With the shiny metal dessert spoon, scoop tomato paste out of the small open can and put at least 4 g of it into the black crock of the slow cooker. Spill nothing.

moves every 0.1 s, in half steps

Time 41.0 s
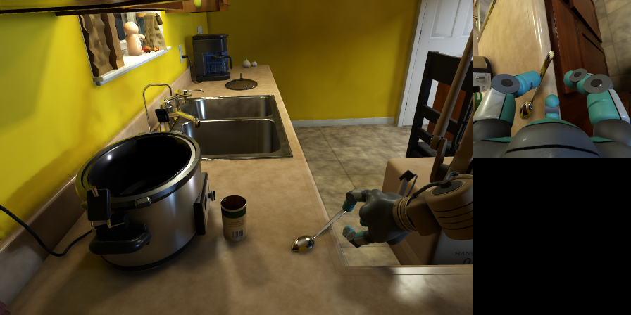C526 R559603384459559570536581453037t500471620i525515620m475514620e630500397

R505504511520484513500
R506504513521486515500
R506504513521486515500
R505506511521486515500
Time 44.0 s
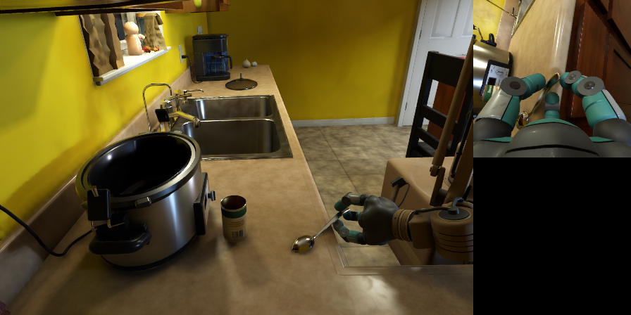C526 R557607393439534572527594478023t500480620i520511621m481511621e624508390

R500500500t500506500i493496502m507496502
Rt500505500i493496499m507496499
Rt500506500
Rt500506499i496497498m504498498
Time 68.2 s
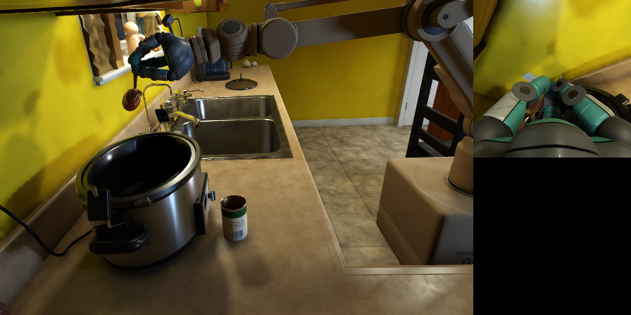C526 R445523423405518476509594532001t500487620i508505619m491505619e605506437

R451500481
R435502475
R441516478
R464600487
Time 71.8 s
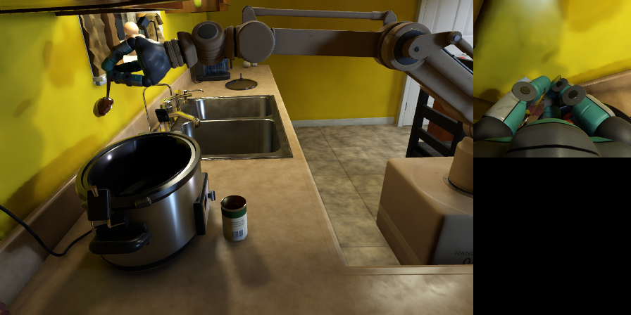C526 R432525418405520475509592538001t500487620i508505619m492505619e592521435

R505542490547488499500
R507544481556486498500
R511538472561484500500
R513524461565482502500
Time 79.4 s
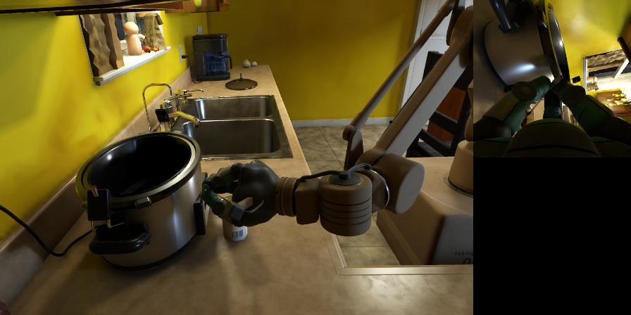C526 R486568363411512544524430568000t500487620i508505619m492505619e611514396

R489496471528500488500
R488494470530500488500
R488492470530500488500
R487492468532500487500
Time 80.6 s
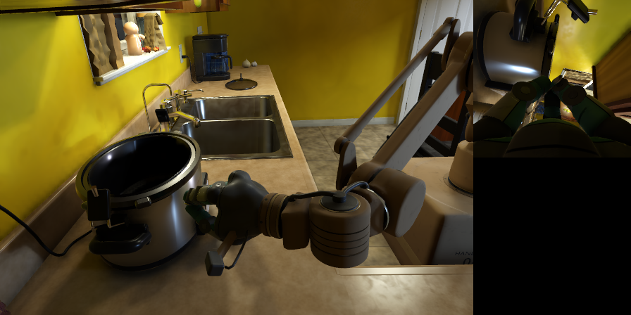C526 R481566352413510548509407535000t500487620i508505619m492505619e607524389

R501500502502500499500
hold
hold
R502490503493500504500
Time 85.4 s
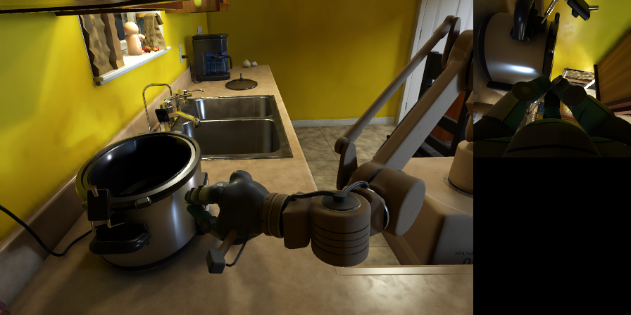C526 R482566353413510548510408537000t500487620i508505619m492505619e607524389

R499496498
hold
hold
hold
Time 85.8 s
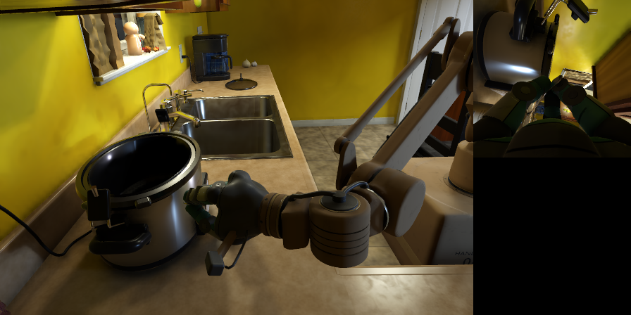C526 R481566352413510548509407535000t500487620i508505619m492505619e607524389

hold
hold
hold
R500498500
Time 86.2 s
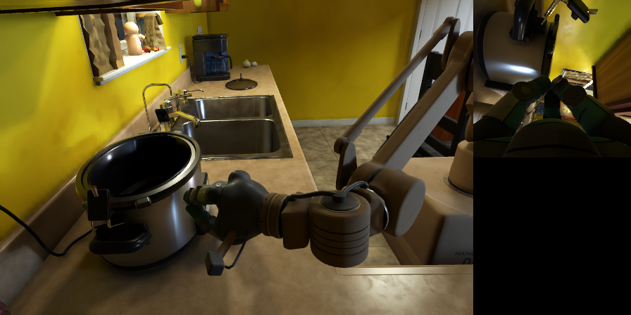C526 R481566352413509548509407535000t500487620i508505619m492505619e607524389

R500484500
R500468500
R503448501
R501432502
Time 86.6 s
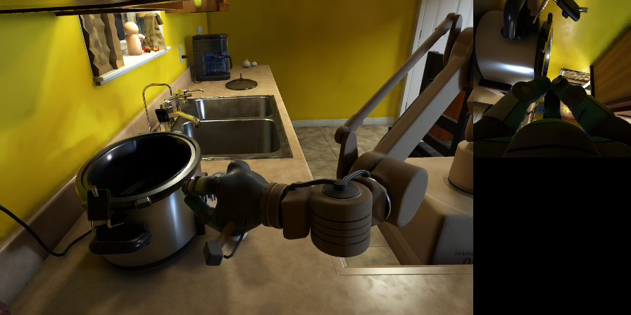C526 R481560352413510548509407535000t500487620i508505619m492505619e608522390

R497422502501496497500
R490422504498492497500
R478434507495484492500
R468450508491478489500
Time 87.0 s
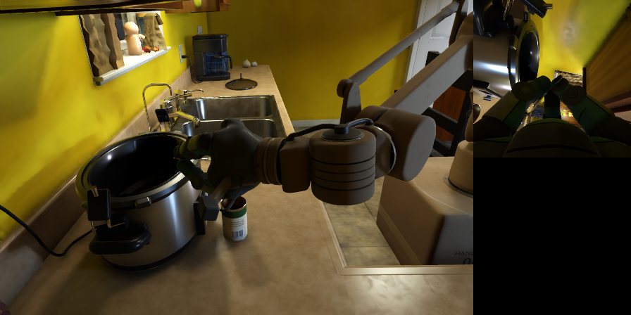C526 R480546352411512545505407536000t500487620i508505619m492505619e611515394

R454466512488470484500
R446476515486462481500
R442480520485458479500
R440480525480460479500
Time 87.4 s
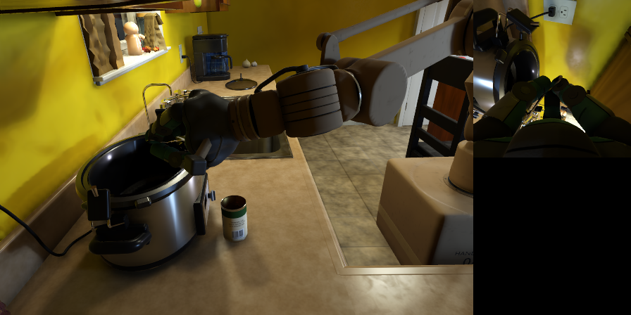C526 R469540355406528519482412544000t500487620i508505619m492505619e611510402

R437480532475468483500
R434478541467478485500
R434480553456490490500
R435482562447502491500
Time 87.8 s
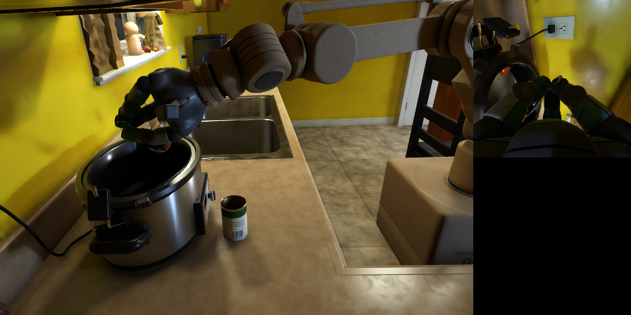C526 R456535363408540496466427559000t500487620i508505619m492505619e605512410

R438484571441510492500
R444486577438516491500
R455490582434520492500
R463494584434520492500
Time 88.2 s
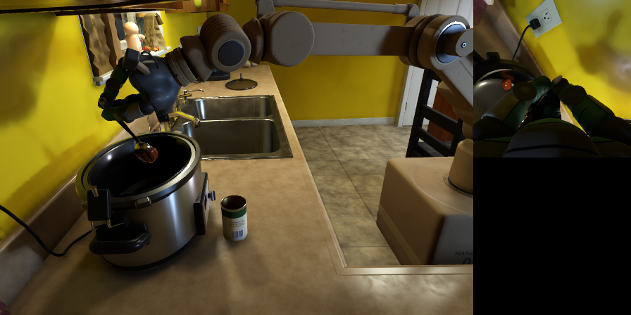C526 R444533378410542488470461587000t500487620i508505619m492505619e598518416

R468498586434520492500
R473502585434520492500
R477504580434520492500
R482506577434520492500
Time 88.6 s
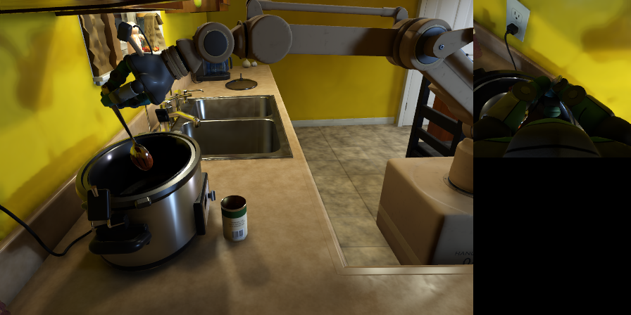C526 R439533395410539481483508598000t500487620i508505619m492505619e595519424

R486506572433520490500
R490504567433520490500
R495500560432520493500
R498494553433518495500
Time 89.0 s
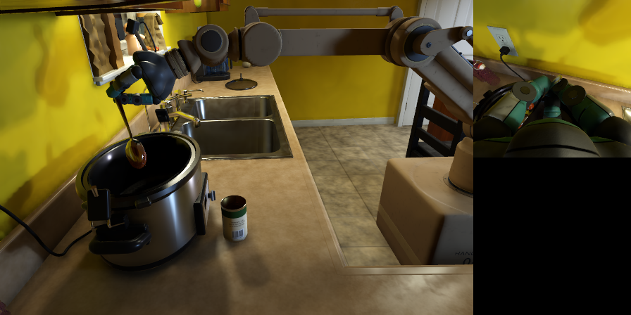C526 R436534409409534477498553585000t500487620i508505619m492505619e595518431

R504480545434518496500
R509468541438516499500
R512460535442514501500
R510460531449514501500
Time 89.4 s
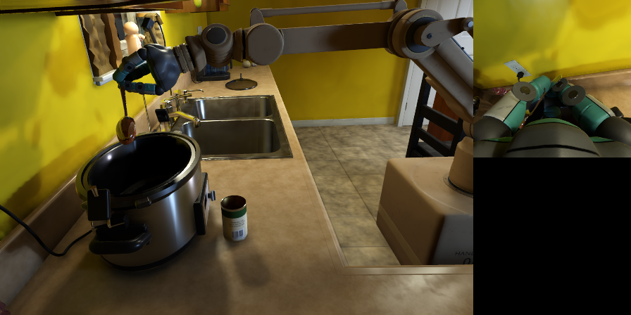C526 R438528418406524474507585553000t500487620i508505619m492505619e598514435

R507468522460510499500
R506476513469506500500
R504486507484504501500
R502494503
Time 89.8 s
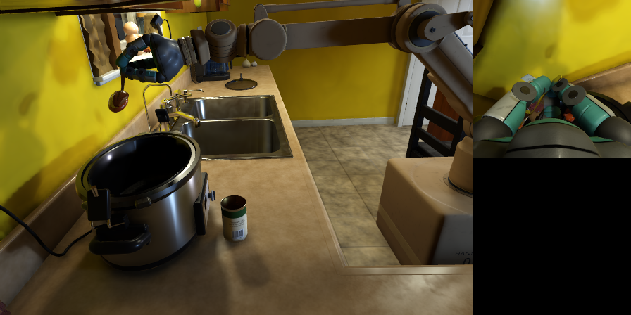C526 R439523421405518475509594532000t500487620i508505619m492505619e600512436

hold
hold
hold
hold
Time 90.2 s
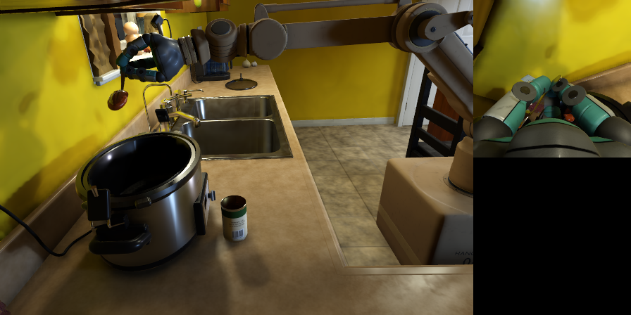C526 R439523421405518475509594532000t500487620i508504619m492505619e600512436

hold
hold
R498616501
R498724501
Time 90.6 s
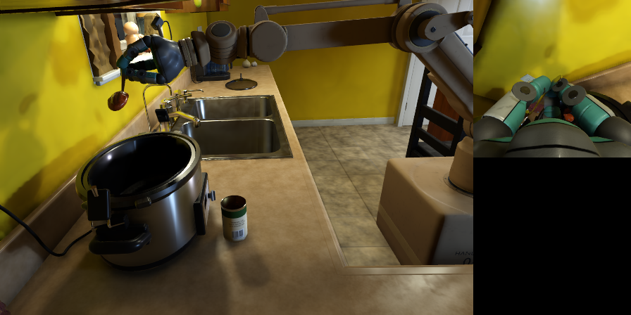C526 R439524421405518475509594532000t500487620i508505619m492505619e599513436

R497628499
R500394500
R510360501
R508552502
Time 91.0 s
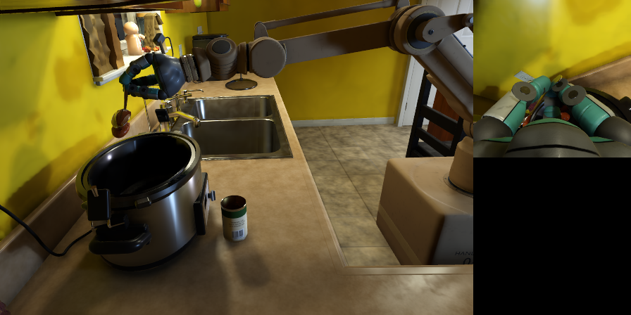C526 R439532421405518475509594532000t500487620i508504619m492505619e599513436

R493650500
R494490499
R507340500
R510458501
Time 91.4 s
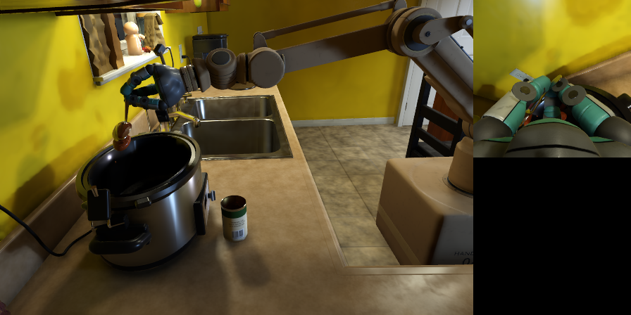C526 R439534421405518475509594532000t500487620i508504619m492505619e598513436

R498648501
R490576499
R502362499
R514298500
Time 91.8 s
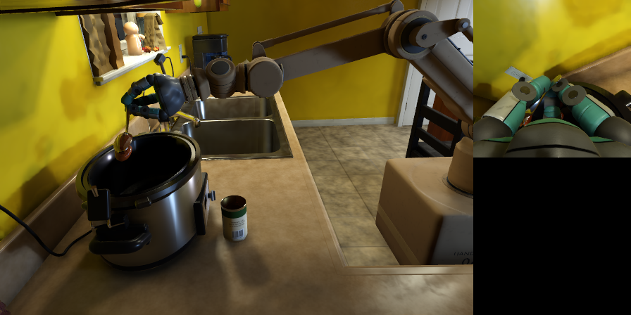C526 R438537421405518475509594532000t500487620i508504619m492505619e598514436

R508390502
hold
hold
R504496500
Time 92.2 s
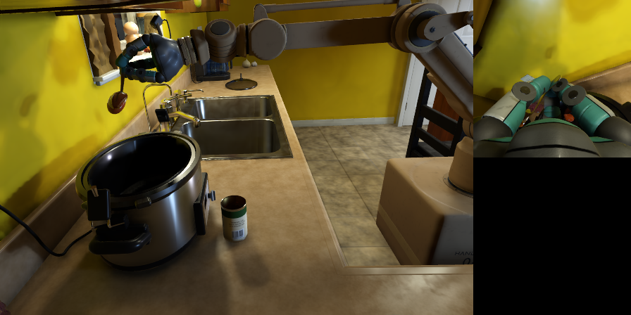C526 R439523421405518475510594532000t500487620i508504619m492505619e600512436

R502498499498500501500
hold
hold
hold
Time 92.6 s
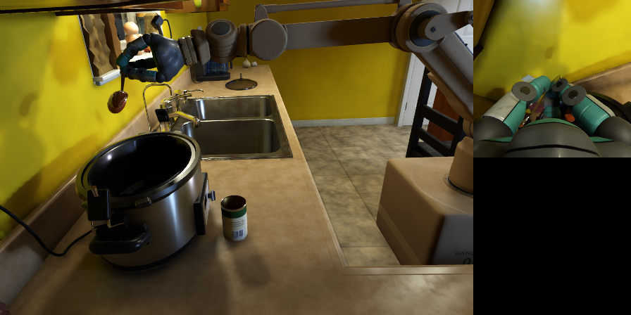C526 R439523421405518475509594532000t500487620i508504619m492505619e600512436

hold
hold
hold
hold
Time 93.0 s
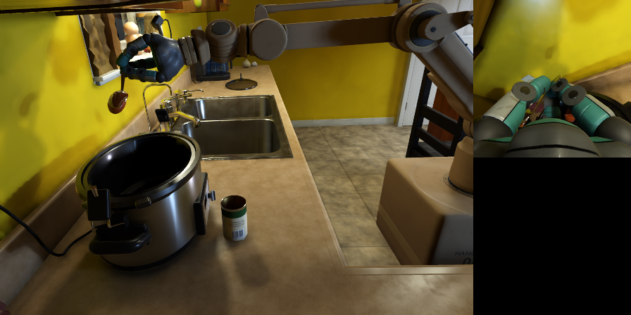C526 R439523421405518475509594532000t500487620i508504619m492505619e600512436

hold
hold
hold
R500498500497500499500
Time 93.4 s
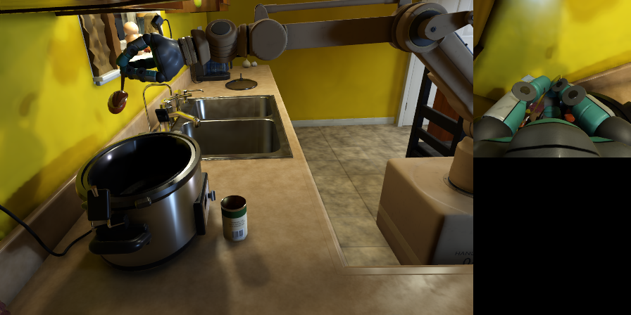C526 R439523421405518475509594532000t500487620i508504619m492505619e600512436

R500498500485502498500t500515489i487493489m513492488
R501500502472506496500i487492488
R501500502477506498500t500516488
R500520500497500499500
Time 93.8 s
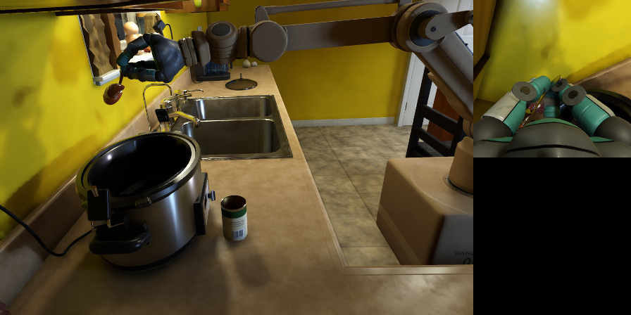C526 R439523421404516475511598519000t500487620i507504618m492505619e600512436

R499632498536492506500
R498712501559488508500
R497562499517498501500
R502346499458508493500
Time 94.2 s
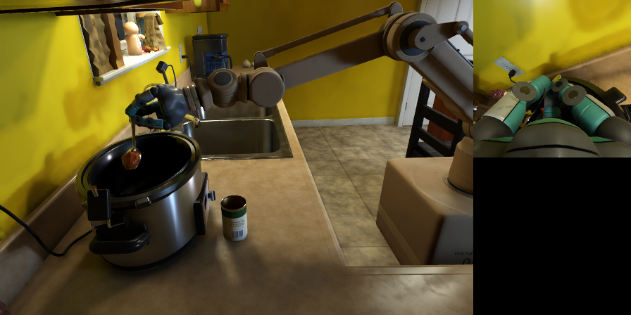C526 R437548421405518475507592540000t500487620i507504618m492505619e597515436

R513310502451510493500
R507434503482504497500
R493620500531494504500
R496710498557488509500
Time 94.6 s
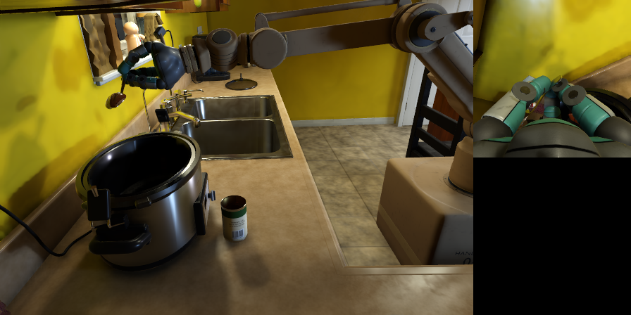C526 R439533421405517475510595528000t500487620i507504618m492505619e599513436

R500556500515496502500
R501344502458508493500
R511310503450510491500
R507412500
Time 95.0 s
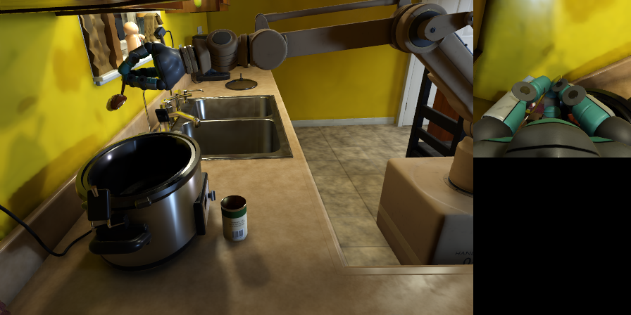C526 R439525421404516475511597521000t500487620i507504618m492505619e599512436

hold
R499496498
hold
hold
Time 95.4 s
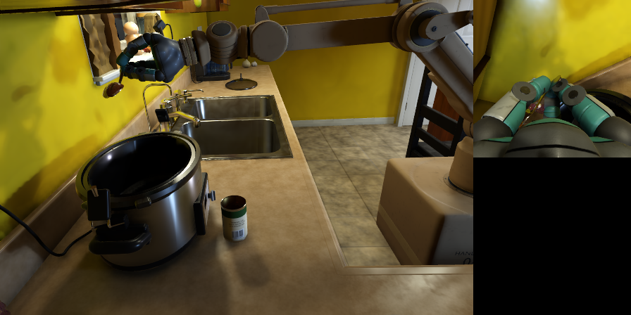C526 R439523421404516475512598519000t500487620i507504618m492505619e600512436

hold
hold
hold
hold
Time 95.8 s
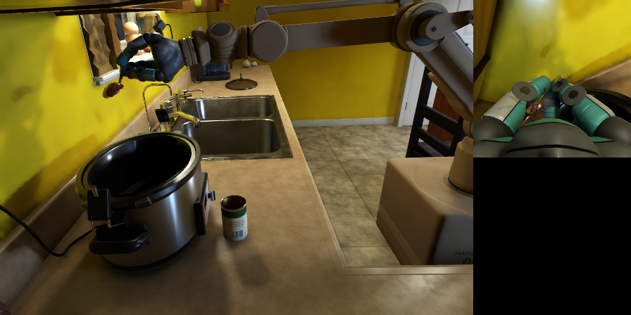C526 R439523421404516475511598519000t500487620i507504618m492505619e600512436

hold
hold
hold
R498506501509498499500
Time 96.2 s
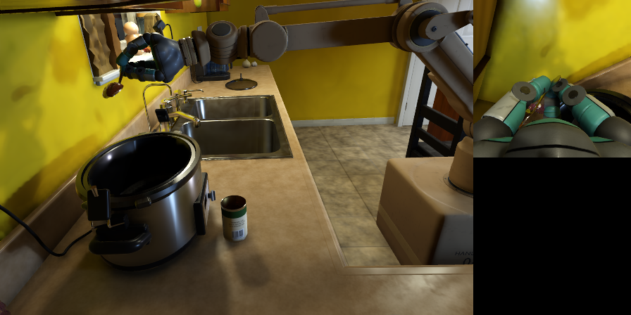C526 R439523421404516475511598519000t500487620i507504618m492505619e600512436

R497516499522494501500
R494526494536490501500
R493536488548488501500
R492542479558486499500
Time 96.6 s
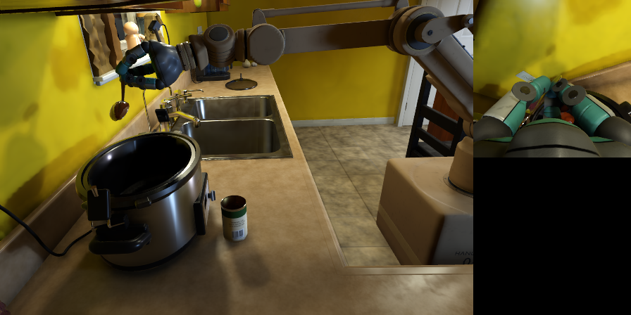C526 R438528420406522474509591541000t500487620i507504618m492505619e598514436

R494542471564484500500
R495532461567482501500
R499518453568482503500
R504504446568482507500
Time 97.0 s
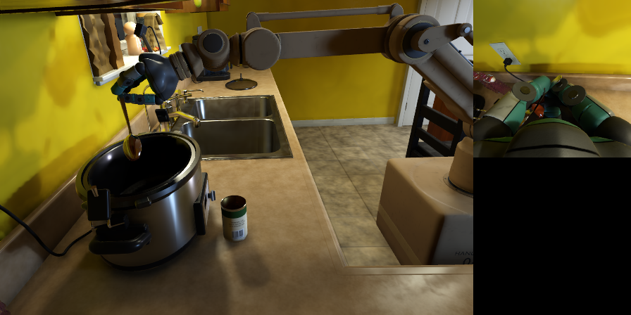C526 R436535413409533476502562578000t500487620i507504618m492505619e595517433

R509494438566480508500
R512490432566480508500
R516492427567480510500
R521492424567480510500
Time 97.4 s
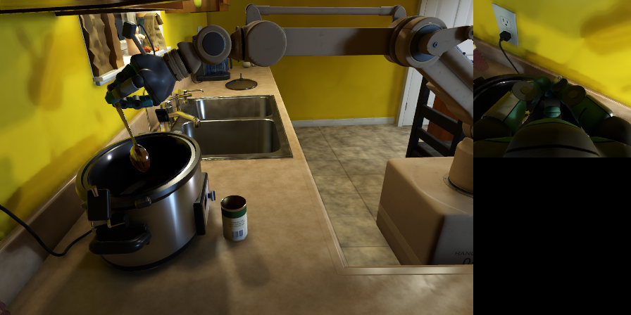C526 R438535399410538480486518597000t500487620i507504618m492505619e595518426

R526494420567480510500
R528496419567480510500
R529500418569480509500
R534504422568480507500
